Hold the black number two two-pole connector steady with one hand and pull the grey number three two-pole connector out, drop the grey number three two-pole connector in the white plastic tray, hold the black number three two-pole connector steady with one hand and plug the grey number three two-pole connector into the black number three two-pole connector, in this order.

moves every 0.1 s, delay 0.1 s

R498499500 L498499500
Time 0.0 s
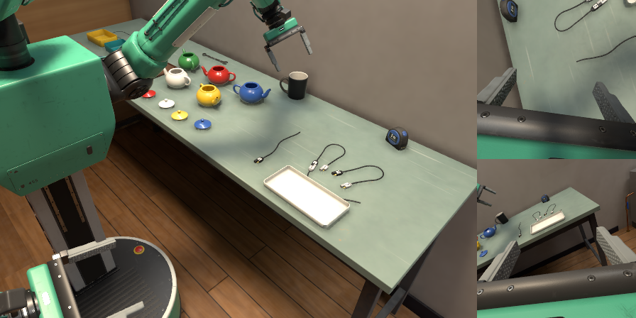C539 R455628332582516555551523417110e338676319 L549630538546583469412539473110e496543476

hold
L499499501
R499499500 L500499503501500499500
L501499505502500498500e505506497
L501499507503501498500e508509496
L502499509503501498500e509510496
L503499512504501497500e510511497
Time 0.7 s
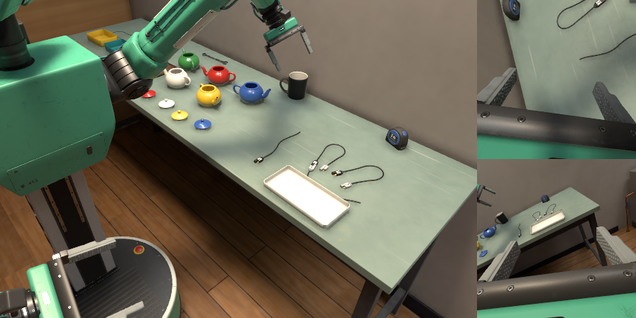C539 R455628332582516555551523417110e338676319 L550630541548583471412541475110e499546476

L503499514505501496500e511514496
L503499515506501496500e512516496
L504498517507502495500e513518496
L505496519509503495500e515520497
L505496521510503495500e516523497
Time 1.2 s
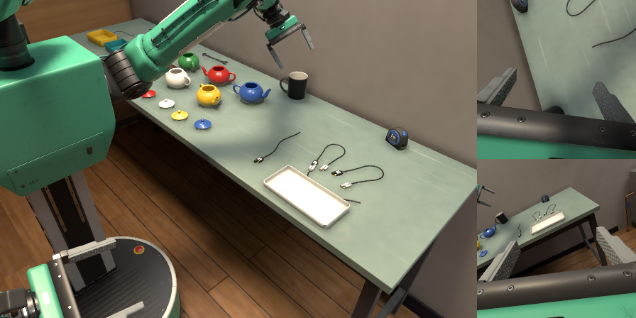C539 R455628332582516555551523417110e338676319 L553630549553582479415550483110e506555475

L505495523511504494500e516525498
L506493524512504493500e516527499
L506490525514505493500e516529499
L507488526515507493500e516532500
L507486526517508494500e515533503
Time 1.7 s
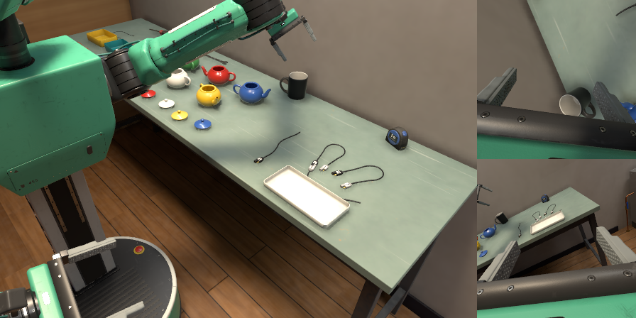C539 R455628332582516555551523417110e338676319 L557626562561579493421561503110e514570475

L507483525518509494500e514534503
L507480524520510493500e513535504
L508478523522511494500e511535506
L509476520523513495500e510537508
L510474517524515496500e509539511
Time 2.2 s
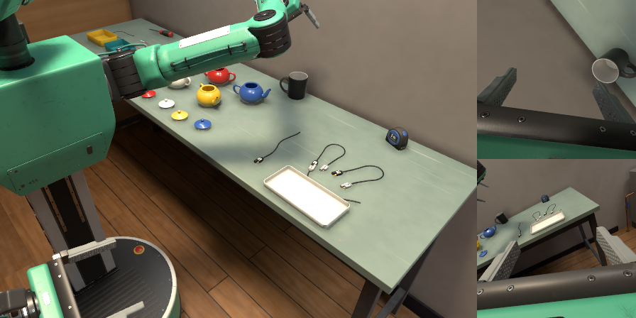C539 R455628332582516555551523417110e338676319 L562616575569572508432561541110e521589479

L511472514525516496500e507539513
L512470510527518497500e505539516
L513470504528520498500e503538517
L513470499529521500500e501537519
L514471495529521501500e499533519
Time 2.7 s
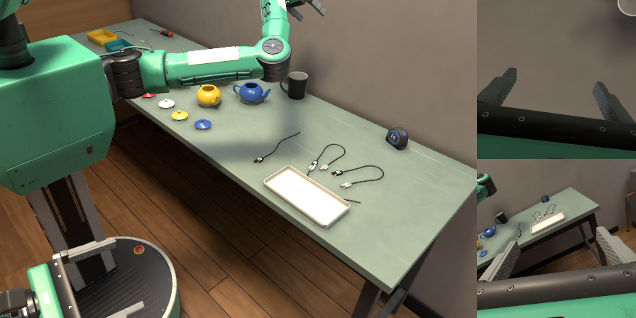C539 R455628332582516555551523417110e338676319 L569601580576562517456531584110e523609489

L514470491530521501500e496533522
L515469485529521501500e495530524
L514467482529520502500e493526526
L516467475530519502500e491527529
L518464466531519502500e489522531
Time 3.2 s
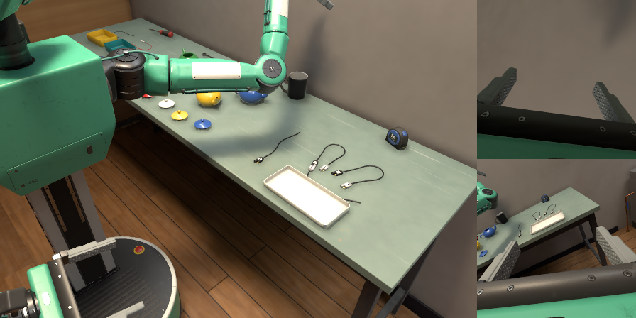C539 R455628332582516555551523417110e338676319 L578584573581555520492476597110e520625503

L519466457531519502500e488517531
L521472447531520504500e487511533
L524481437533522507500e485506535
L526495430535524510500e484500536
L525511430535525514500e484492535
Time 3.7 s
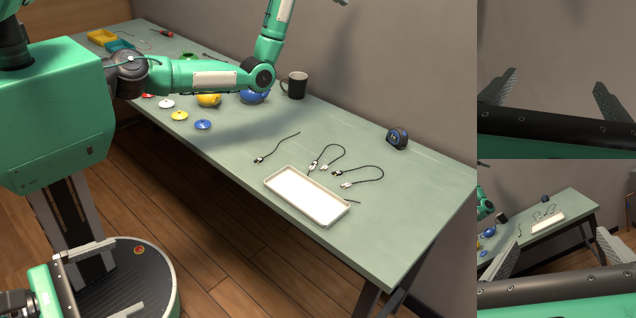C539 R455628332582516555551523417110e338676319 L591571545583551521530427561110e512629522

L520523441534523517500e485483533
L515529459531519517500e485477531
L510530478529515517500e486476526
L506530494527512517500e486473524
L503530507525510517500e485472523
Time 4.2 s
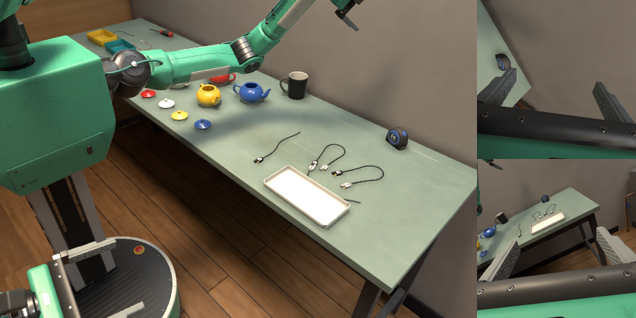C539 R455628332582516555551523417110e338676319 L600585521572563529567426496110e504617539

L499531519523508518500e484471519
L496531528522506519500e485472519
L492532536520504519500e484474517
L487530544518502519500e482474516
L483528548516501518500e483475514
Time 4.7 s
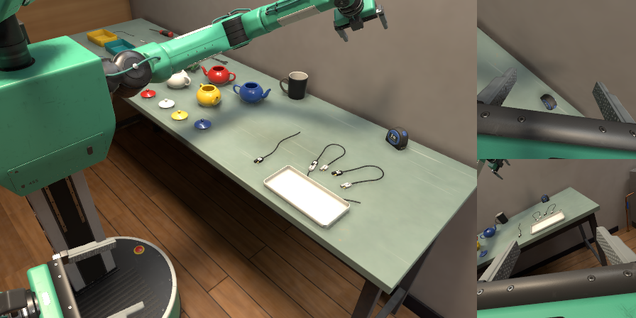C539 R455628332582516555551523417110e338676319 L600603535553569550585462463110e495601549

L480527551514500518500e481475513
L479522551512499515500e480472511
L480515545509499509500e481469508
L483509534506500503500e480466505
L489504519502501498500e481465501
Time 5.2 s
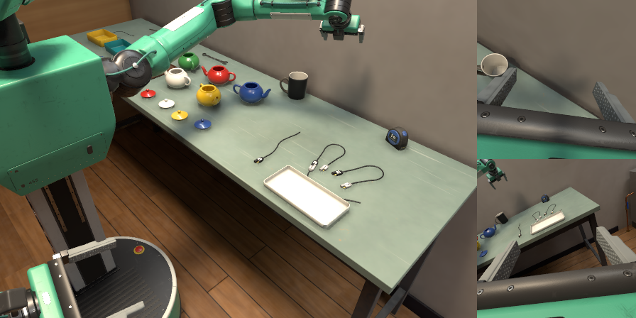C539 R455628332582516555551523417110e338676319 L591616561535566566591494458110e483584555

L494501506499502494500e486465496
L498500496497503492500e488466492
L499501489495503492500e491468489
L499501486494503492500e493471488
L499501484494503492500e494473487
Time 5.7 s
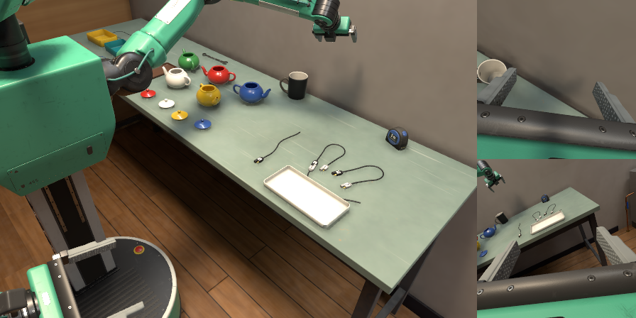C539 R455628332582516555551523417110e338676319 L589618561545564562587482455110e476565551

L498502483494502493500e496477487
L497502483493501495500e497480487
L497502484493501496500e498482487
L497502486494502496500e498484487
L497502488495501496500e499486488
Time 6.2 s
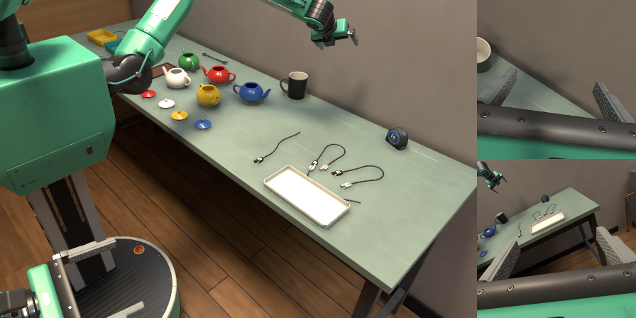C539 R455628332582516555551523417110e338676319 L589619552554565553583467455110e473554544

L496502489496501497500e500489489
L497501491496501498500e501491491
L497501493497500499500e501493493
L497499496498500499500e501496495
L498499497e501498497
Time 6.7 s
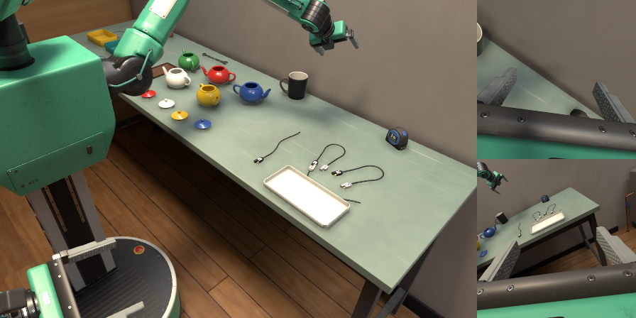C539 R455628332582516555551523417110e338676319 L588621547558566548581460457110e473549540

L498499499
hold
hold
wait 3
L497497500
hold
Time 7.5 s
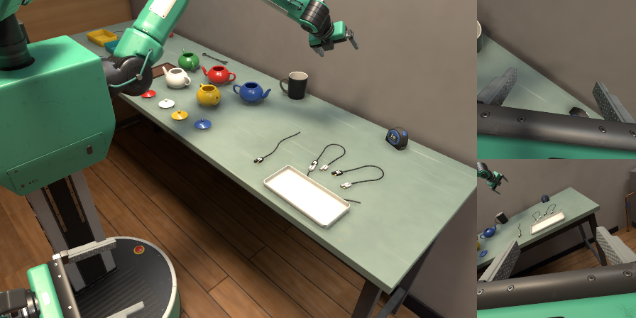C539 R455628332582516555551523417110e338676319 L588621546558566547581460457110e472548540

hold
L498498500
hold
R498499501500500500497 L498498500500500500497
R501502507500500499500 L495503493499500501500
R505506517499500499492 L491509483499500503495
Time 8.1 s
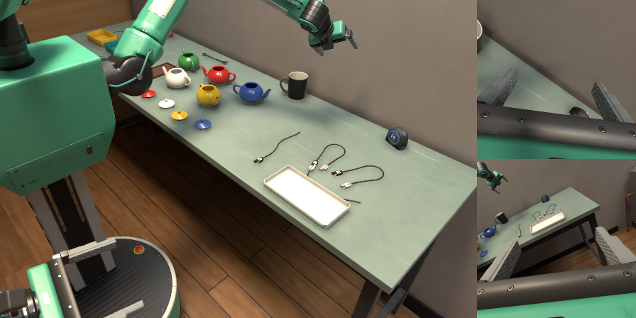C539 R455628333582515555551523417107e338677320 L587621545558567547581460457107e472548540

R510511530498499498500 L487516471499501506500
R514515540498499498494 L484523460499502508495
R516516545498499498500 L481526455498502509500e514501488
R516516547498499497493 L480527453498502510495
R516517548498498497500 L480526453498502510500
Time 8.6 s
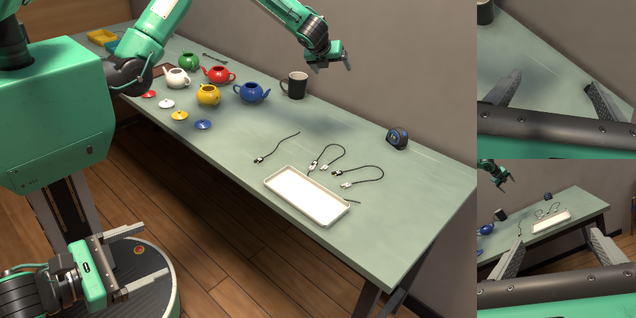C539 R464637354582514556553518417087e344683326 L579634524548576544585472456092e478548535

R516517547498498498494 L479527453498502509494
R516516546498499498500e518515523 L480526454498502509500e520508488
R516517547498499497493 L480526453497503510495e522510486
R516517547498499497500 L480526453497503509500
R516518547498499498494 L479526453497503509495
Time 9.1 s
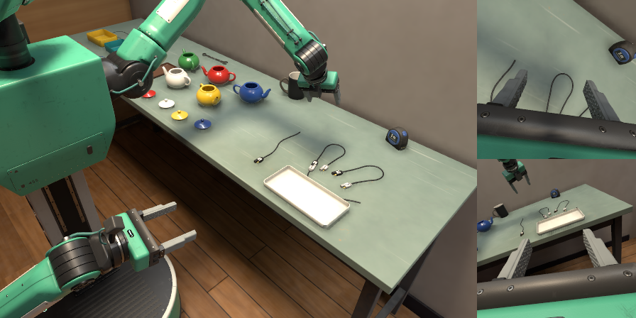C539 R474647380581513558556512418074e353691339 L568649498536585539587485452081e488553528

R516517546498499498500 L480526454497502509500
R516516546498499497493 L481526454497502509494e525516480
R516517547498499497500 L481529454496503510500e525516477
R516516546498499498494 L482531458496503509500
R516517547498499498500 L489534473497502506500
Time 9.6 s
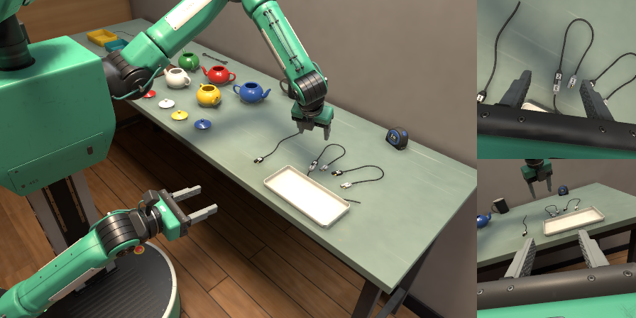C539 R484656405580512559558507419055e363697354 L558665474522592533586498449070e501561517

R516517548498499497493 L498537492498501503500
R516517547498499497500 L503532505
R517516547498499497497 L503524508
R513514539498499498500 L501512505
R509510529 L500503501
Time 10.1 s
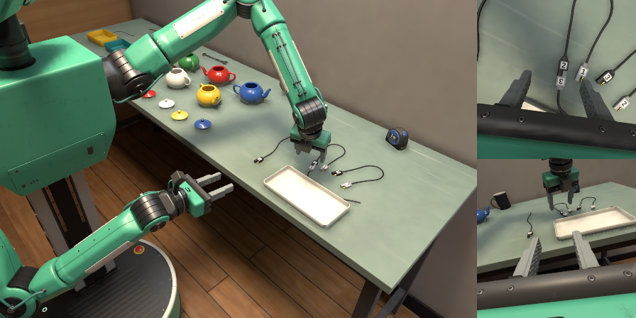C539 R494666430579510560560501420045e371700370 L559681473519593532585500448070e507570515

R505505516
R501502507
hold
hold
hold
R499498500500500499500
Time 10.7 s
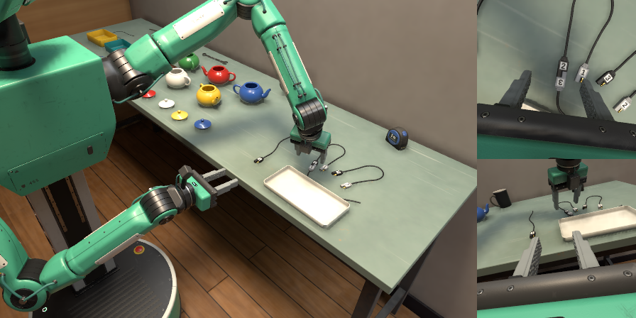C539 R496668434579510560560501420045e372701374 L559681473520593532585500448070e507570515

L499499501500500500460
R498499500 L502502503500500500460
L504504504500500500460
L505505504
L505505504e504503495
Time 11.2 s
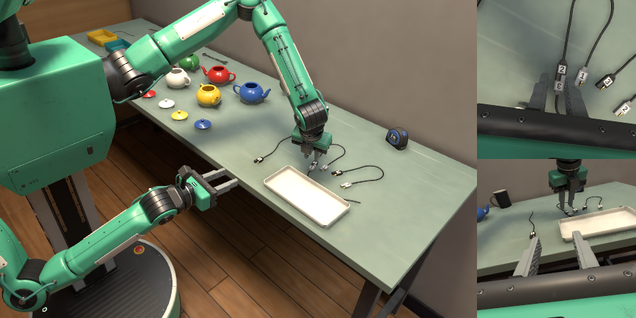C539 R496668434579510560560500420045e372701373 L561683475519593532585500448023e508572515

L505505504e504503495
L504505504e504505497
L504506504e504507498
R499499500 L503507505e504508498
L502509505e504508498
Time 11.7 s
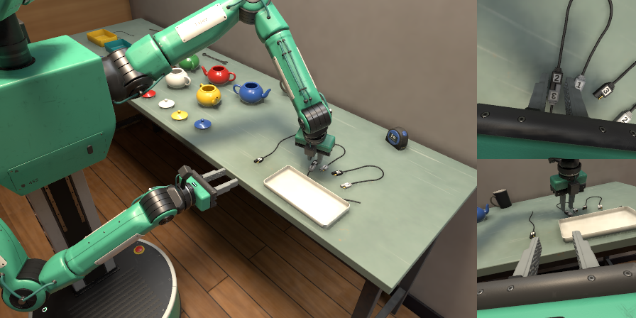C539 R496668434579510560560500420045e372701373 L564687477519593532585500448023e510574514

L501508504e504507498
L500506502e503505498
L500503501e503505498
Le502503498
hold
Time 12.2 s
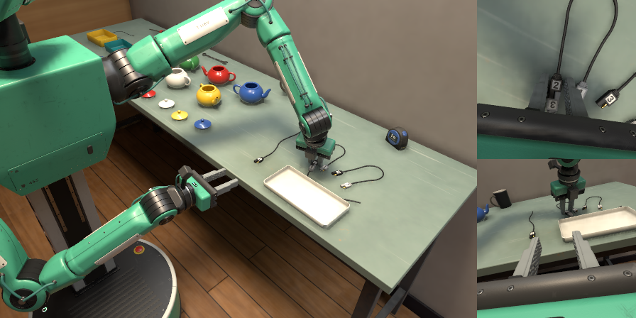C539 R496668434579510560560500420045e372700373 L565690478519593532585500448023e511576513

hold
L498498501501500500477
hold
L499499500
hold
hold
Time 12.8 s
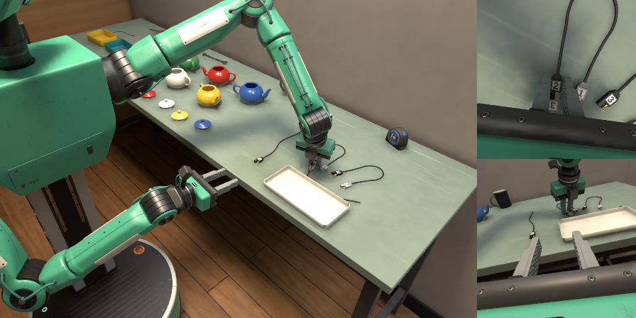C539 R496668434579510560560500420045e372700373 L565690478519593532585500448016e511575513

hold
L497492499
L496483499
L494473498
L492467496
L487467494500501500500
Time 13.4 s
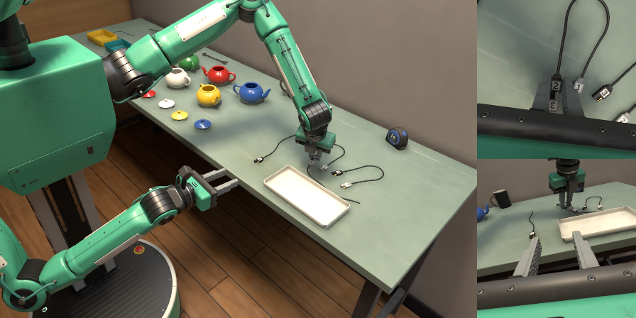C539 R496667434579510560560500420045e372700373 L563680477520593532585500448016e507570516

L482471491500503500500
L473483486500506500500
R500499501 L466493482500509500500e495489496
R507502507 L464500481500511500500e497490493
R515504513 L463503481500511500500
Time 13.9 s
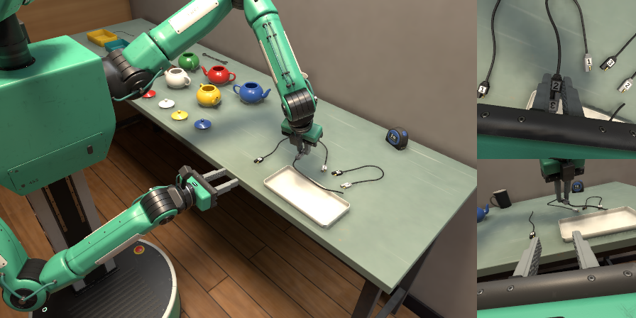C539 R497668435579510560560500420045e373700374 L549673469524592529578500437016e502562517

R519506516e520490503 L463504480500510500500
R519507517499499500500e522487495 L463505480500510500500
R517507514e521486491 L463504480500510500500
R515508512e519487492 L463503481499510500500
R513509512e516489496 L470502485499508501500
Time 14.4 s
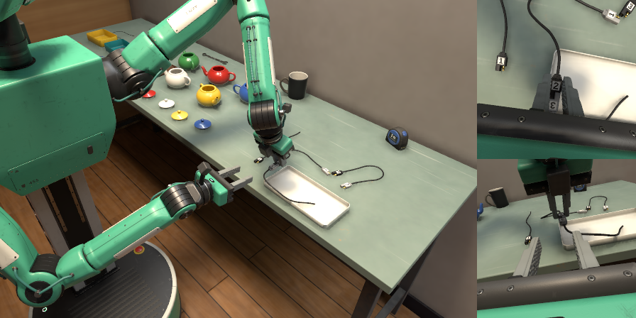C539 R508672443579510561561499421045e383694373 L529676459530592524564500424016e503560511

R512509512e515489498 L478502489500506501500
R507505507e509492498 L488501494500503500500
Re503497498
hold
hold
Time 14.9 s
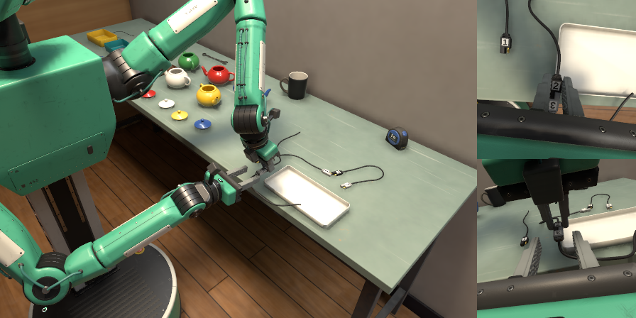C539 R511675446579510561561499421045e387691372 L524677456531593523560500420016e504559508

hold
hold
hold
R498498500 L500499500
hold
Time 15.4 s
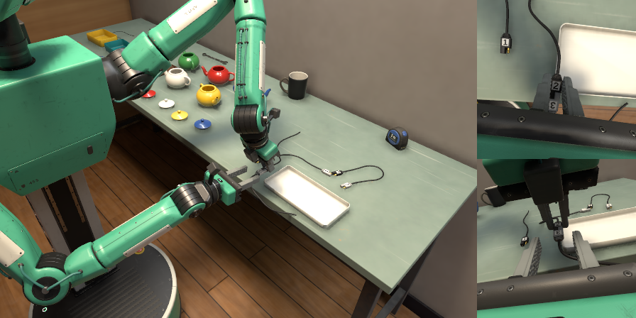C539 R511675446579510561561499421045e387691372 L524677456530593523560500420016e504559508

L499499500
R498499500
hold
R502501502500501500483e505496498
R509504506501501500500e513489496
R511504506e515486493
R505502503e512487489
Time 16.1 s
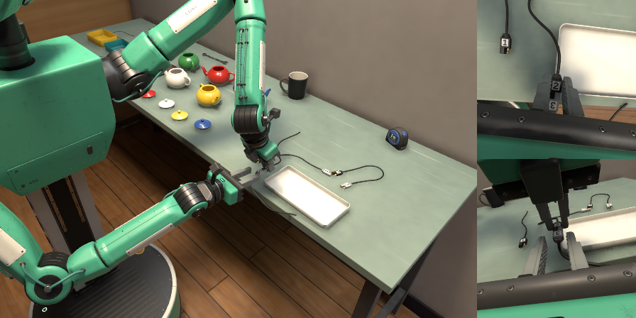C539 R514676448579510560560500420028e391688371 L524677456530593523560500420016e504559508

Re508489487
R499499501500500499500e507491490
R503499504e508492497
R506500506500500500497e509493503
R506500506e508494504
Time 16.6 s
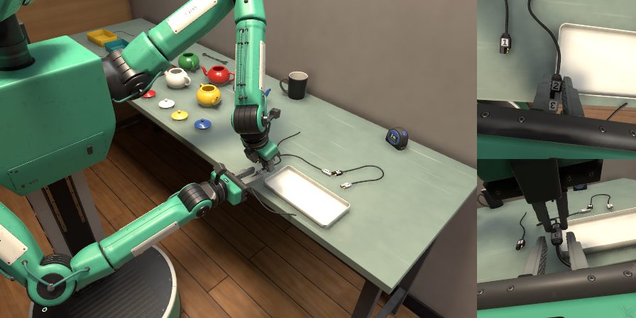C539 R516677449579509560560500420025e394684368 L524677456531593523560500420016e504559508

R504500504
hold
hold
R498499500500500500475
hold
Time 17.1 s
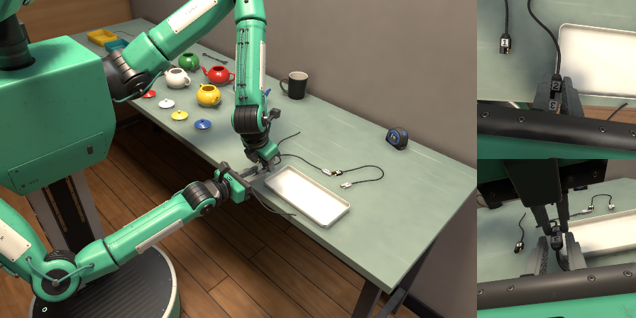C539 R518677450579509560560500420016e396683369 L524677456530593523560500420016e504559508

hold
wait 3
R496499498
R494499496
R492499495
R491499494
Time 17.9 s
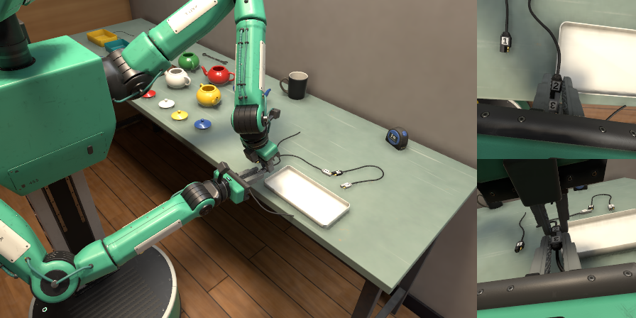C539 R517677450579509560560500420016e395684368 L523677455529593522560500420016e504559509

R489500492
R488500491
R487500490
R487500491
R493499495
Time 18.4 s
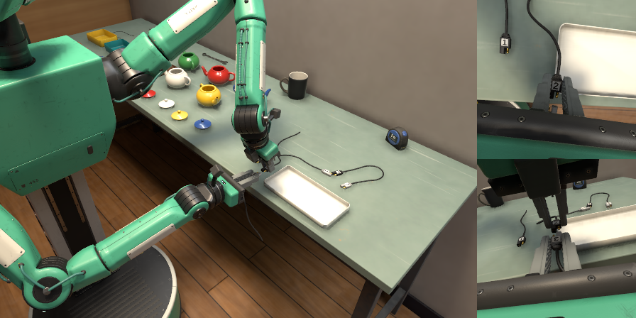C539 R512677446580510560560500420016e390687365 L524677456530593523560500420016e504559508

R497498499
hold
hold
hold
hold
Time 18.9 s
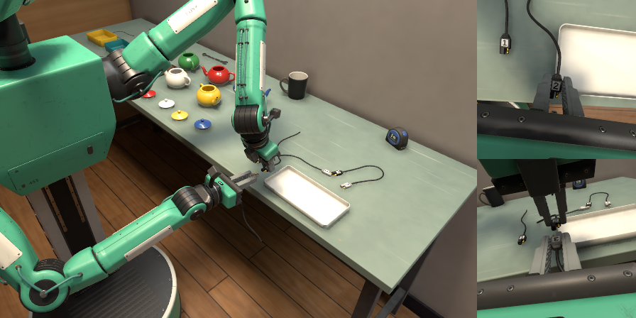C539 R512677446579509560560500420016e390687365 L524677456530593523560500420016e504559508

hold
hold
hold
hold
hold
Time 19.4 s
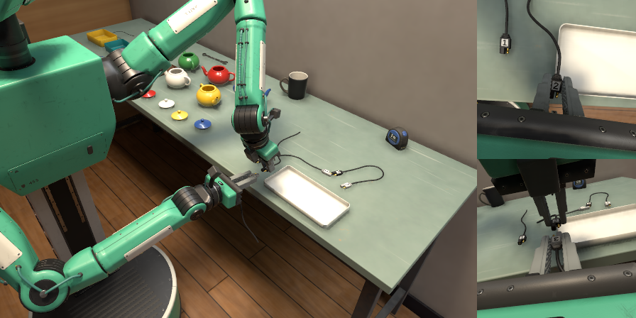C539 R512677446579509560560500420016e390687365 L524677456530593523560500420016e504559508

hold
hold
hold
hold
hold
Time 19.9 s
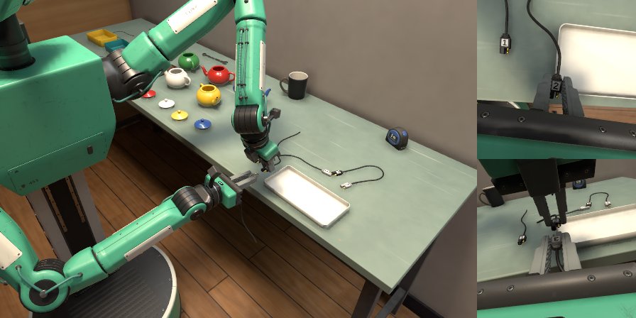C539 R512677446579509560560500420016e390687365 L524677456530593523560500420016e504559508

hold
hold
hold
hold
hold
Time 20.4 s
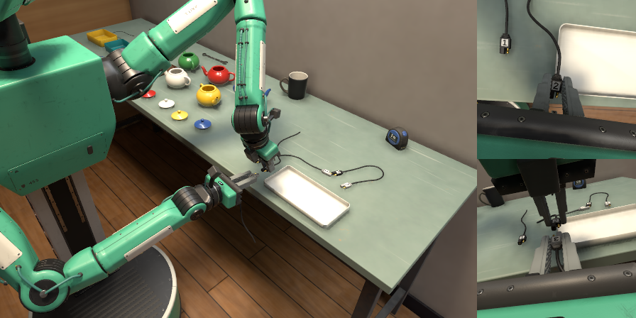C539 R512677446579509560560500420016e390687365 L524677456530593523560500420016e504559508

hold
hold
hold
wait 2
L506500506500498500500
L515500512500495500500
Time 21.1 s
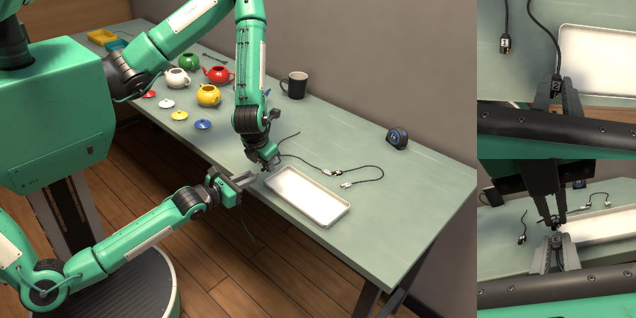C539 R512677446579509560560500420016e390687365 L524677456530593523560500420016e504560509

L525501518500492500500
L532501522501491499500
L535501524501490499500
L535501524501489499500
L534502525500489499500e503509506
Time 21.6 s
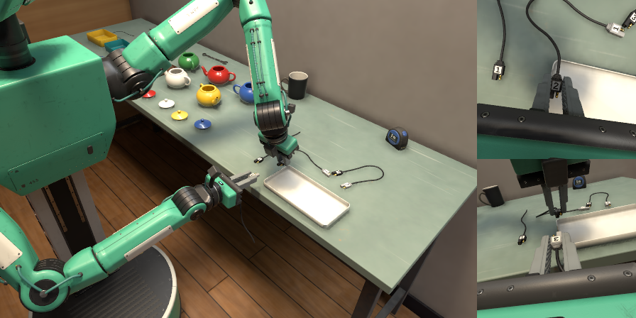C539 R512677446579509560560500420016e390687365 L541678467526592528573500431016e503564516

L534502525500489499500
L534503524501489499500
L532506523501489500500
L523511516501493500500
L512515509500497499500
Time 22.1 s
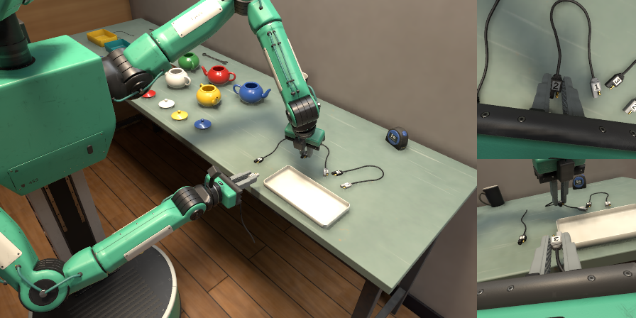C539 R512677446579510560560500420016e390687365 L559681479520592533585500447016e506570518

R498499500 L503517504
L499516501e507509493
L498511500
L499504500
L499500500
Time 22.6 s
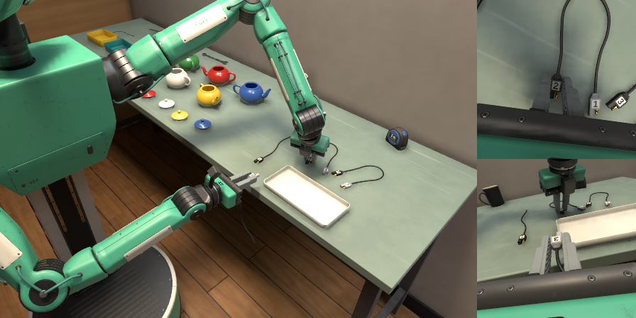C539 R512677446579509560560500420016e390687365 L561689481520592533586500448016e509574516

L498499500500500500514
L498499500500500500508
hold
hold
hold
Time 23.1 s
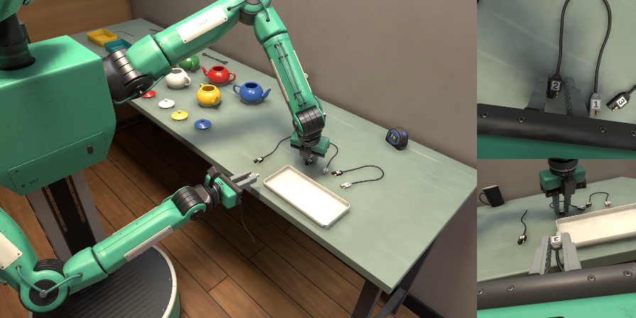C539 R512677446579509560560500420016e390687365 L561690480520592533586500448024e509574516

hold
hold
hold
L498498500
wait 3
R503498503 L497491497
R506498506 L494482494
R507498507 L490473489
R507498507 L485469486499501500503
R508498506 L478474482496505504500
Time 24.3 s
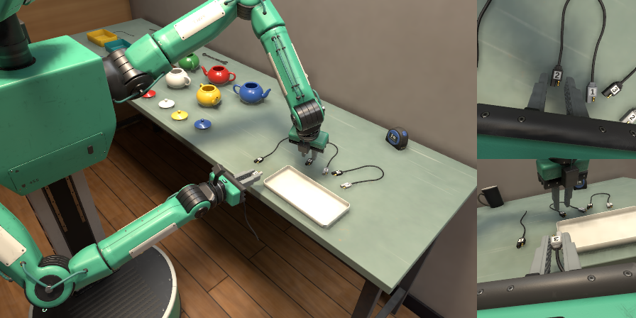C539 R515677448579509560560500420016e393685367 L558680476521592533585499448027e506568517

R507498507 L471484480492509508500e490497517
R504499504 L466490479489510510500e490503522
L464493479488511511504e491508523
L462493477488511510500
L462494477489511510500
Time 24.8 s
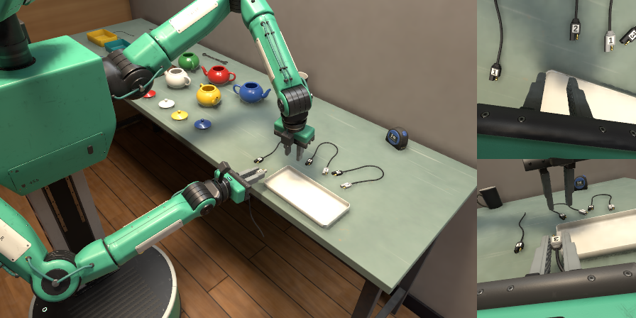C539 R518677450579509560560500420016e395684369 L540674465508599512574502433031e500569528

L462493478489511510500
R499499501 L463493479489510510503
L469494483491508509500e498512511
L477495488494506506500
L488497493497504503500
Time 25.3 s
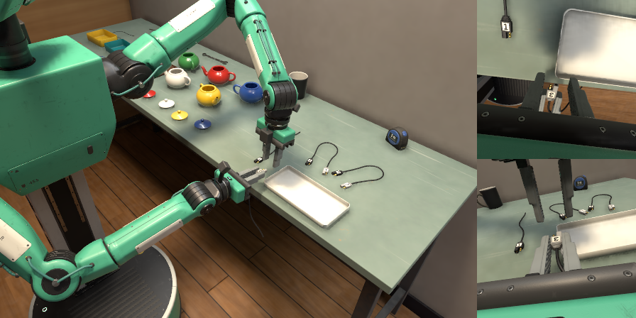C539 R518677450579509560560500420016e396684369 L523672455493600495561500421034e498575536

hold
L499499500
hold
hold
hold
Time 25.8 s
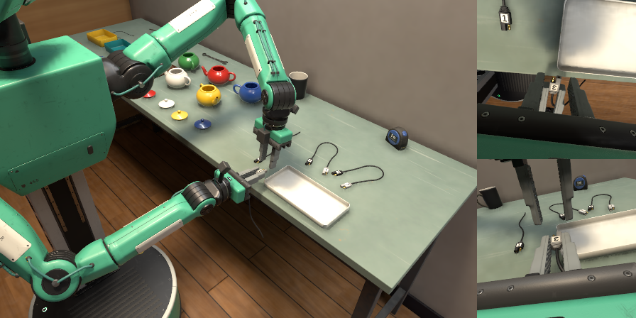C539 R518677450579509560560500420016e396684369 L522671455492599494560500420034e498576536

hold
L497505499499500500487
L495512497
L495513497
L495511498
L495507498
